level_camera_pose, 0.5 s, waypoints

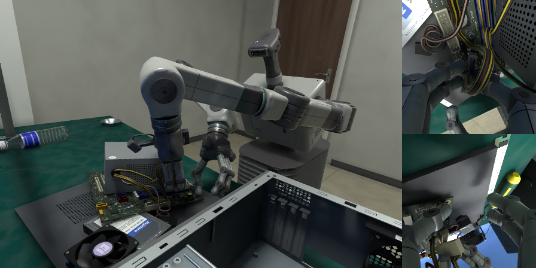R 34 309 500, -14 71 -69, 71 -41 -57, 44, tips 0 -31 146, 12 30 147, -12 30 146. L -48 274 476, 9 97 23, -22 -21 95, 8, tips 0 13 145, 12 -11 145, -12 -14 147. Camera 355, 2 31 95, 100 -5 0
R508577375486571431571459443044t500500500i500500500m500500500 L488569369509597523478479595008t500500500i500500500m500500500

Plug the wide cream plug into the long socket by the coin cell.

R508578375486572431571459443049t500495501 L488569369509597523478479595000t500480490i500515494m500518493
